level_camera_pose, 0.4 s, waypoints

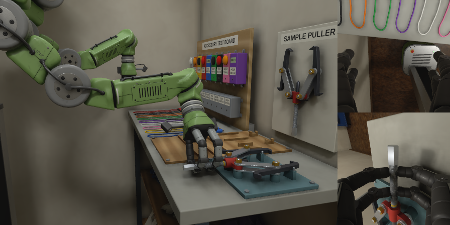R 88 241 557, 16 74 -65, -18 67 72, 6, tips 18 -11 129, 18 11 130, -18 11 129, -18 -11 129. L -186 140 1194, 0 100 0, 31 0 -95, 126, tips 18 74 147, 18 -74 147, -18 -74 147, -18 74 147. Base. Camera 259, 0 18 98, 100 1 0
R522560389516574435482567572006t500500500i500500500m500500500r500500500 L453535549500600500531500405126t500500500i500500500m500500500r500500500 B500500500

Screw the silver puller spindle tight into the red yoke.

R521561392495598519476481595000t500507496i500488492m500489493r500511494 L453535548500600500531500405126
